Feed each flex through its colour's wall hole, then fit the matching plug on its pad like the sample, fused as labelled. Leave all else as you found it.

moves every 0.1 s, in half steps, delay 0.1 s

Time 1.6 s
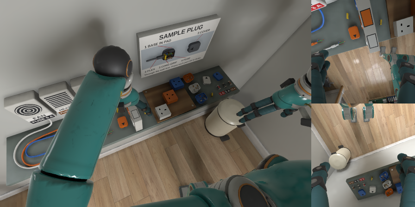C561 R591609301501600500401501490126t500425646i512574647m488574647e660564327 L481617303500600501600499509126t500575645i512426647m488426647e471570229

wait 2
R498502499497502500500
R498504496492506504500
R496504492488510506500
R495504491482514509500e517510504
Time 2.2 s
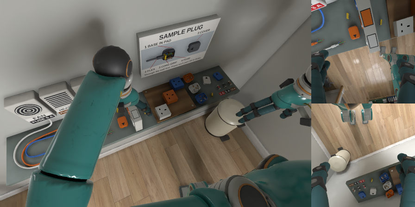C561 R591610300499600496400499493126t500425646i512574647m488574647e661565327 L481617303500600500600499509126t500575645i512426647m488426647e471570229

R492504488478518511500e526514506
R491506485473524512500e531518507
R488502486469528513500e532524508
R486498486463532514500e538526507
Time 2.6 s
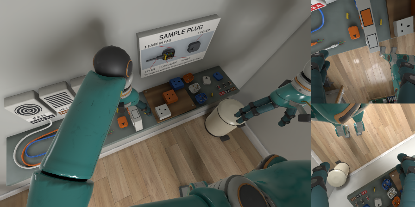C561 R589610297489597480401491509126t500425646i512574647m488574647e665568329 L481617303500600501600499509126t500575645i512426647m488426647e471570229

R484494485457538515500e543532507
R480486484452542515500e547532505
R477478487446546516500e550532502
R476472491440550514500e548536500
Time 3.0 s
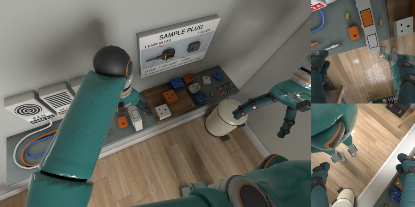C561 R584608293469584456410489541126t500425646i512574647m488574647e674574330 L481617303500600500600499509126t500575645i512426647m488426647e471569229

R474458494434554511500e551534497
R473448499427556508500e548532495
R472436506417556505500e545528492
R473428514412554501500e542530493
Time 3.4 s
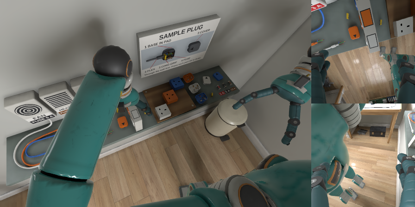C561 R578597291442553438434514574126t500425646i512574647m488574647e684581329 L481617303500600501600499509126t500575645i512426647m488426647e471570229

R474424520407550497500e533528493
R477426522405544493500e529518493
R479430529402540488500e523514493
R482438535402534485500e521510493
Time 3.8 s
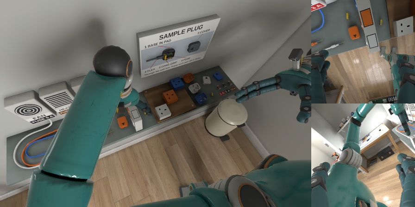C561 R572580296420513441463568564126t500425646i512574647m488574647e692585328 L481617303500600500600499509126t500575645i512426647m488426647e471570229

R483450540401532482500e518508494
R484462546398530480500e515506494
R484480552398528477500e514508496
R486498558398528474500e514506496
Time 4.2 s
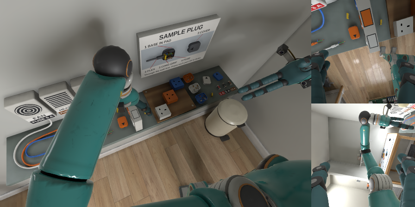C561 R568570305408488462486599505126t500425646i512574647m488574647e696586326 L481617303500600501600499509126t500575645i512426647m488426647e471569229

R490518564397528471500e512502494
R497538564397530469500
R507556567399534465500
R521574573405540462500e521488486
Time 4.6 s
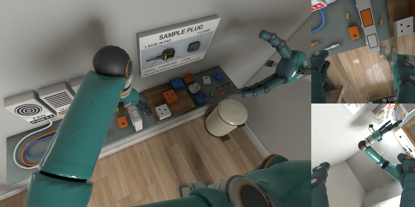C561 R566575320401493492500576435126t500425646i512574647m488574647e698587325 L481617303500600500600499509126t500575645i512426647m488426647e471569229

R537584576410546459500e527480483
R560594576415552455500e533476478
R582592574425558456500
R603584567437560457500
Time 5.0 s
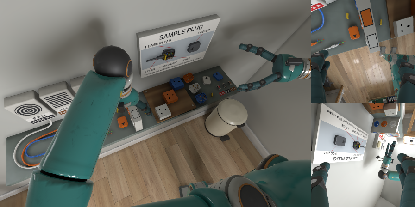C561 R576595337407529521485522404126t500425646i512574647m488574647e704584321 L481617303500600500600499509126t500575645i512426647m488426647e471569229

R620570558445560456500
R633558545451558458500
R640544530457554461500
R638534516462552464500
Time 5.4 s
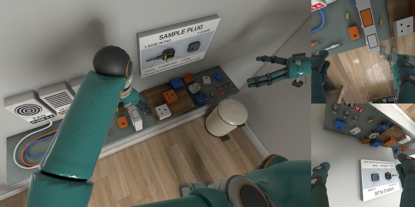C561 R603610349435566538446495416126t500425646i512574647m488574647e713577313 L481617303501600501600499509126t500575645i512426647m488426647e471570229

R637524502464550466500e532470457
R631514487465546470500e532472454
R624506476466542472500e529480457
R613502468469538475500e524484460
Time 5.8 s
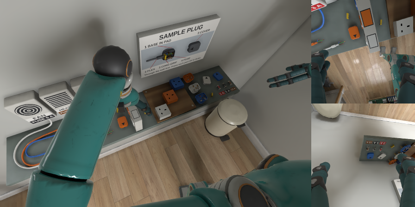C561 R636616347470590533416491446126t500425646i512574647m488574647e723571301 L481617303501600500600499509126t500575645i512426647m488426647e471569229

R600498462471534479500
R588496458472530480500
R578492457474524482500
R568490457476522486500
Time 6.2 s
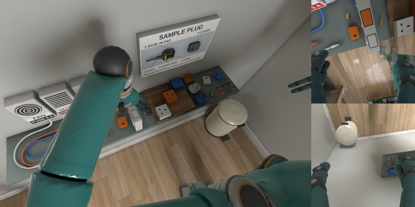C561 R655615339488597520406495466126t500425646i512574647m488574647e727569294 L481617303501600500600499509126t500575645i512426647m488426647e471569229

R558490459479520488500
R547490464482516491500
R538490469486512492500
R530492475488508493500
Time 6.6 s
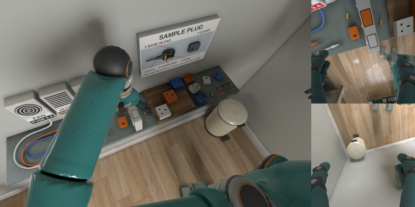C561 R667613330497600506402498480126t500425646i512574647m488574647e731569288 L481617303500600500600499509126t500575645i512426647m488426647e471569229

R522494482491506495500
R514496488494504498500
R506498492497502497500
R501500498498502499500
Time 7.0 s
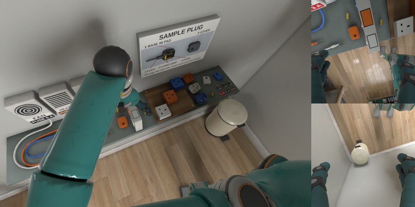C561 R671612326500600500401500484126t500425646i512574647m488574647e732569286 L481617303500600500600499509126t500575645i512426647m488426647e471569229

hold
hold
hold
R500494500 L500494500e503492497
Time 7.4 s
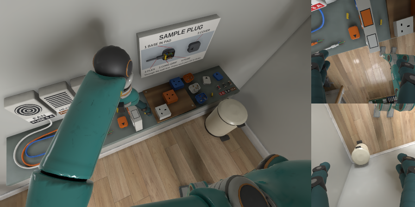C561 R671612326501600500401501485126t500425646i512574647m488574647e732569286 L481617303500600500600500509126t500575645i512426647m488426647e471569229

R500480497e501488498 L501480498502500501500e508466493
R500460497503500500500e501476498 L500460497503500500500e509442489
R500446497504500501500e501468498 L500446497503500500500e507430488
R501442498503500500500e498466499 L500442497503500500500e503434493
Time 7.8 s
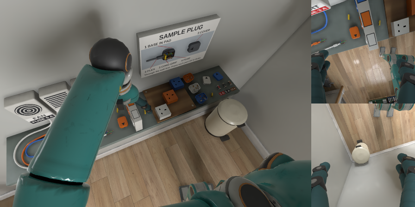C561 R671605326501600501401501484126t500425646i512574647m488574647e732566286 L481611302500600502600499509126t500575645i512426647m488426647e473563227

R501444498e494468501 L501444498e500446497
R500454500500500500500e494472501 L500454500e494460501
R500462500e493478499 L499464502e491474505
R500476503497500500500e492488501 L499476504497500500500e486490512
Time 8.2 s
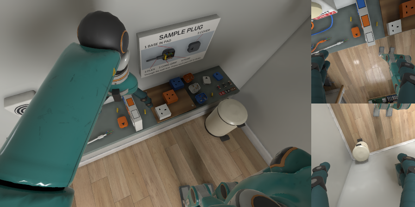C561 R671594325500600502401501484126t500425646i512574647m488574647e731559286 L481599302501600503600499509126t500575645i512426647m488426647e473551226

R499498504496500499500e489506507 L499498504494500501500e485510519
R498510506496500499500e492514509 L499510504
Re497512507
hold
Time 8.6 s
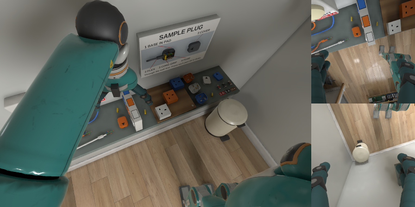C561 R671593326501600499401500484126t500425646i512574647m488574647e729559286 L481598303501600500600499509126t500575645i512426647m488426647e470551229

R501492498
hold
B500501501
B500504503
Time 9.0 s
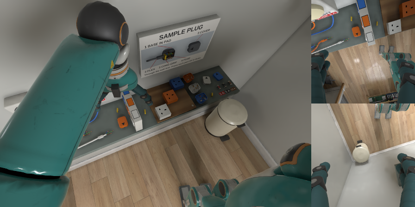C561 R671593326501600499401500484126t500425646i512574647m488574647e729560287 L481598303500600501600500510126t500575645i512426647m488426647e470551229

B500509505
B500514507
B499518510
B499521512
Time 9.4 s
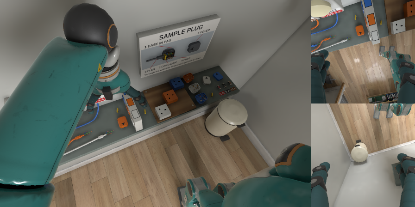C561 R665593327500600499402500483126t500425646i512574647m488574647e725560288 L475598300500600501599500511126t500575645i512426647m488426647e467551227

B499525515
L500500500 B499529516
B499531518
B499533519
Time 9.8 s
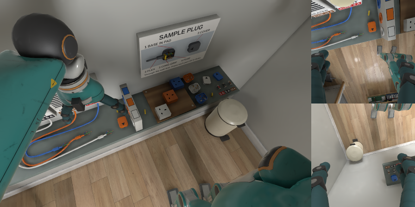C561 R650593328501600499402500478126t500425646i512574647m488574647e712560291 L461598292500600501599500516126t500575645i512426647m488426647e456551219

B498535521
B498537521
B498538521
B499538522
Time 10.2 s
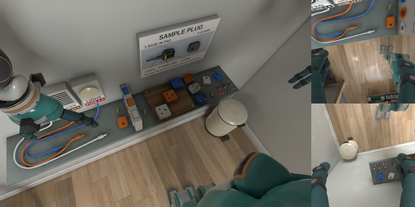C561 R628593328501600499404500472126t500425646i512574647m488574647e693560295 L442598281500600501598500522126t500575645i512426647m488426647e442551208

B499538522
B498536521
B498535520
B499533520
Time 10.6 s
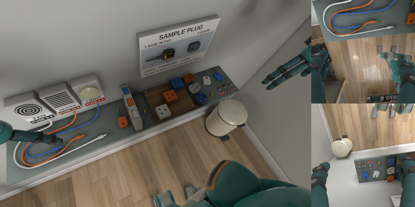C561 R605593327501600499406501466126t500425646i512574647m488574647e672560298 L422598267500600501596499528126t500575645i512426647m488426647e427551194

B499531518
B499529517
B499526515
B499522513
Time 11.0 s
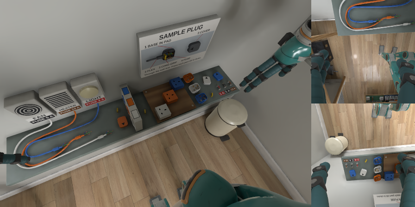C561 R584593324501600500408501460126t500425646i512574647m488574647e651560300 L406598254500600501594499534126t500575645i512426647m488426647e414551180

B499518510
B500514508
B500510506
B500506503
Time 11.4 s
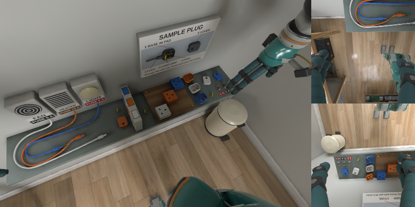C561 R576593323501600500409501458126t500425646i512574647m488574647e644560300 L399598248500600501593499536126t500575645i512426647m488426647e409551175

hold
hold
hold
hold
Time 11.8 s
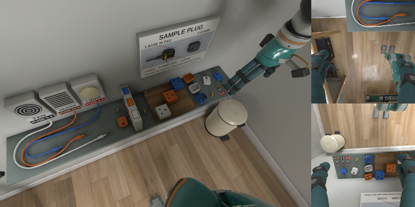C561 R575593322501600500409501458126t500425646i512574647m488574647e642560300 L398598248500600501593500536126t500575645i512426647m488426647e408551174

hold
E499501
E484508
E460520
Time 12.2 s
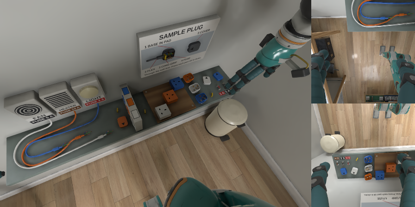C561 R575593322501600500409501458126t500425646i512574647m488574647e642560300 L398598248500600501593500536126t500575645i512426647m488426647e408551174

E439530
E437532
E455523
hold
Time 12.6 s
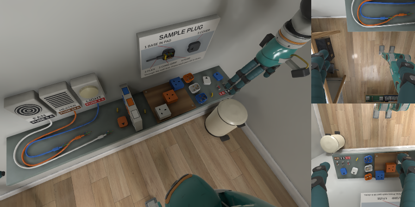C561 R575593322501600500409501458126t500425646i512574647m488574647e642560300 L398598248500600501593500536126t500575645i512426647m488426647e408551174

hold
hold
hold
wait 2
L522516520500486500500t500496500i500504500m500504500
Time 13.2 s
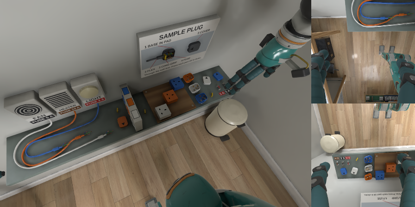C561 R575593322501600500409501458126t500425646i512574647m488574647e642560300 L398598248500600501593500536126t500575645i512426647m488426647e408551174

L546532539500472500500t500488500i500512500m500512500
L557540550500466500500t500488500i500512500m500512500
L557538550500464500500t500490500i500511500m500511500
L558538549500462500500t500493500i500511500m500511500
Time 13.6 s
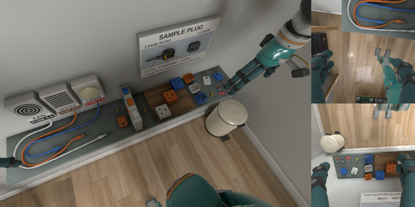C561 R575593322501600500409501458126t500425646i512574647m488574647e642560300 L406603254500600500586500551112t500565646i512436647m488436647e405557180

L558538549500462500500t500494500i500511500m500511500
L558540549500464500500t500494500i500511500m500511500
L557540550503464500500t500494500i500511500m500511500
L557540550503464500500t500493500i500511500m500511500
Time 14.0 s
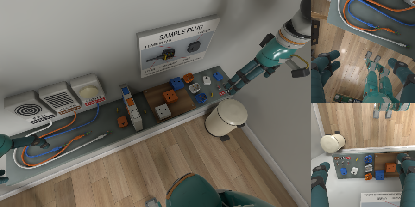C561 R575593322501600500409501458126t500425646i512574647m488574647e642560300 L419612265500600500569500573092t500557646i512448647m488448647e402566193

L558538549500462500500t500492500i500511500m500511500
L558538549500464500500t500492500i500505500m500505500
L557540550501464498500t500491500i500505500m500505500
L557540550501462498500t500491500e515528565
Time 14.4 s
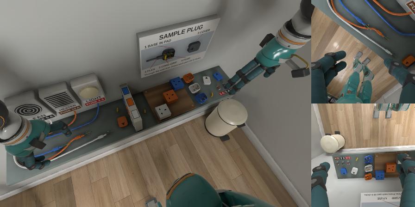C561 R575593322501600500409501458126t500425646i512574647m488574647e642560300 L431620276499600500547500588072t500549646i512460647m488460647e403575207

L557538547500462500500t500491500
L558538549500464500500t500491499i500511499m500511499
L558540549500464500500t500498500i500501500m500501500
L557540550500464500500t500499500
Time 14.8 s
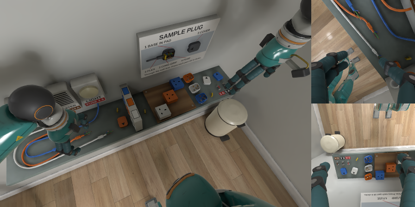C561 R575593322501600500409501458126t500425646i512574647m488574647e642560300 L444629287499600500521500598057t500538646i512464647m488464647e407581222

L557540550500464500500t500501500
L557540550500464500500
L558538549503464500500
L558538549503464500500
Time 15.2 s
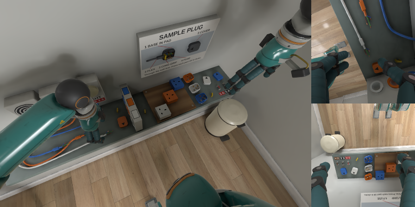C561 R575593322501600500409501458126t500425646i512574647m488574647e642560300 L456637298499600499494501600057t500538646i512464647m488464647e415588236

L556540549500464500500
L551536545500466500500
L544528537500472500500
L527516521500484500500
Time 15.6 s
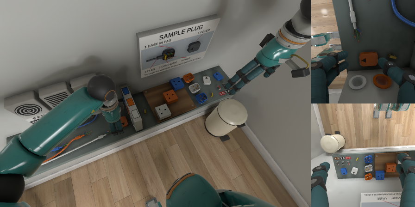C561 R575593322501600500409501458126t500425646i512574647m488574647e642560300 L468646308499600499468501595057t500538646i512463647m488463647e425594247

hold
hold
L498500499
L499502502
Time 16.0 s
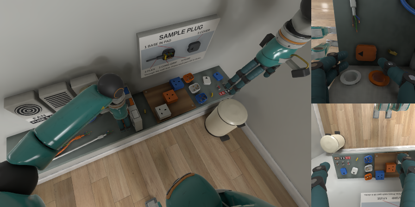C561 R575593322501600500409501458126t500425646i512574647m488574647e642560300 L472648311499600499461501592057t500538646i512463647m488463647e428595250

L495516503501500498500
L492528504
L490530503
L495524503502498501500
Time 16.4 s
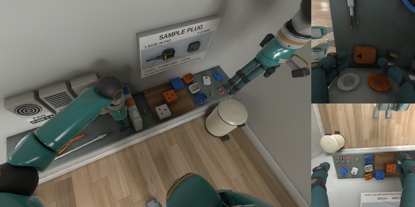C561 R575593322501600500409500458126t500425646i512574647m488574647e642560300 L471651311500600499461501592057t500538646i512463647m488463647e428597249

L499520502
L500514500
L500508500
hold
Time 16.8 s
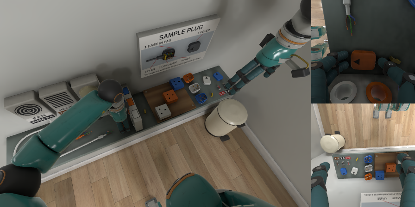C561 R575593322501600500409501458126t500425646i512574647m488574647e642560300 L470655312499600500460500592057t500538646i512463647m488463647e428599249

hold
hold
Lt500492500i500508500m500508500
Lt500498500i500502500m500502500
Lt500493499i500506499m500506499
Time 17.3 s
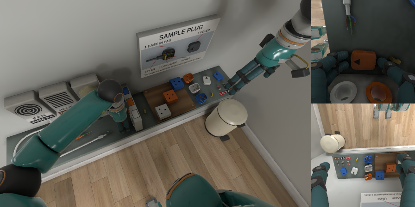C561 R575593322501600500409501458126t500425646i512574647m488574647e642560300 L470655312500600500460500592053t500535646i512465647m488465647e428599249

Lt500487497i500511498m500511498
Lt500484496i500514498m500513498
Lm500512498
L500498500t500486497i500512498m500513498
L499492502
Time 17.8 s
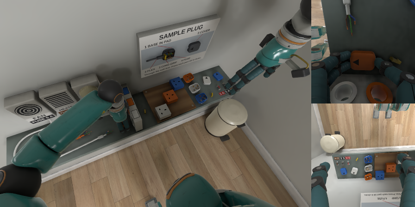C561 R575593322501600500409501458126t500425646i512574647m488574647e642560300 L470655312500600500460500592043t500530645i512470646m488469646e428599249

L499478502
L500462500t500485496
L500466500
L500482500
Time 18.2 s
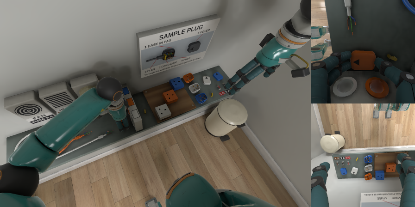C561 R575593322501600500409501458126t500425646i512574647m488574647e642560300 L470651312500600500460500592043t500530645i512470646m488470646e427597249

hold
hold
hold
R522524515e519494482 L501464496
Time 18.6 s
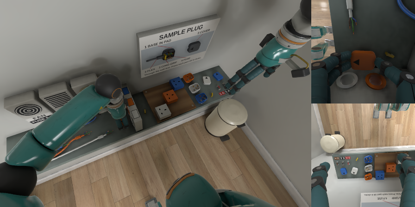C561 R575593322501600500409501458126t500425646i512574647m488574647e642560300 L470648312499600500460500592043t500530645i512470646m488470646e427596250

R545548530e536494467 L502428494
R560558540 L509410495
R563566542 L519416495e499450514
R562566544 L533430503e510446523
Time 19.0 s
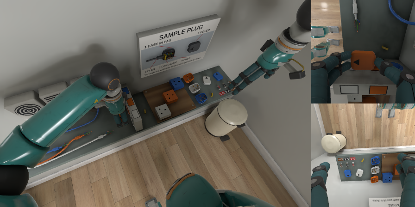C561 R586604330500600499409500458126t500425646i512574647m488574647e650560293 L472631310499600501460499592043t500530645i512470646m488470646e427586251

R561562543 L548454510e526460531
R553552536 L571476520
R542544528 L589496527
R523524516 L593510530
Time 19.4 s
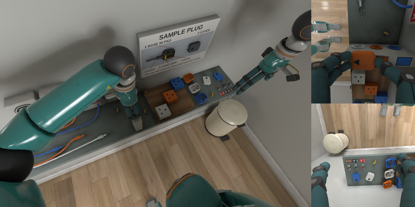C561 R596615337500600499409500458126t500425646i512574647m488574647e653562290 L484625313499600500460500592043t500530645i512470646m488470646e432581257

L595516531501500498500
L594524533
L592528532
R500500500 L592530532
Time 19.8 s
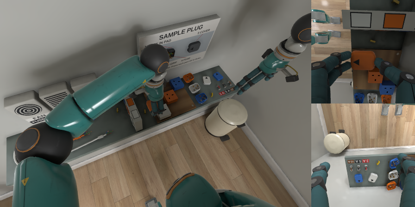C561 R598617339500600500409500458126t500425646i512574647m488574647e654562289 L504629320500600500460500592043t500530645i512470646m488470646e448582267

L591530533
L590534535
L587536535
L582542534
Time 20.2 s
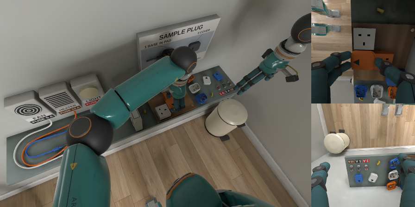C561 R598617339501600500409500458126t500425646i512574647m488574647e654562289 L524636327500600500460500592043t500530645i512470646m488470646e468583273

L577544535
L561544533
L542536528
L520522516
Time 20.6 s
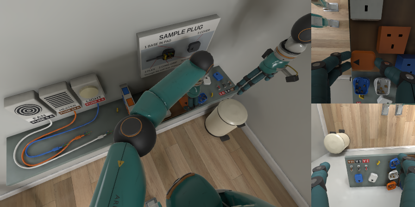C561 R598617339501600500409500458126t500425646i512574647m488574647e654562289 L539646334500600500460500592043t500530645i512470646m488470646e492585274

hold
L499500502
hold
L500504500
